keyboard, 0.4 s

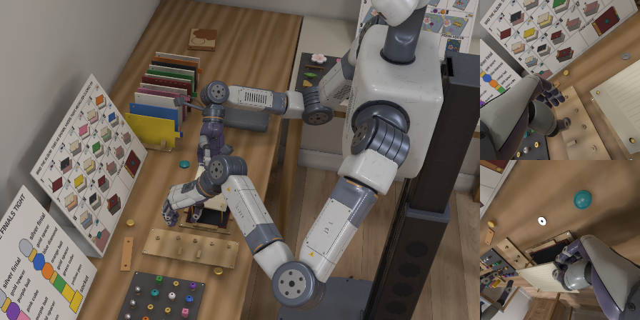R -23 1247 1377, 9 10 -99, -15 99 9, 0, tips 15 40 123, 21 56 125, 4 55 125, -13 53 122, -28 53 109. L -70 1229 1170, 0 100 0, 99 0 -17, 31, tips 15 -24 125, 21 -70 126, 4 -70 126, -12 -70 122, -28 -72 110. Base. Camera 1325, 4 66 75, 100 -6 0

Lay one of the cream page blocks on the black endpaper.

R> a1 f18 s2 i8 e1 l6 z5 thumb 1 -9 2 index 1 6 1 middle 0 4 0 ring 0 4 0 little 0 3 0 L> x1
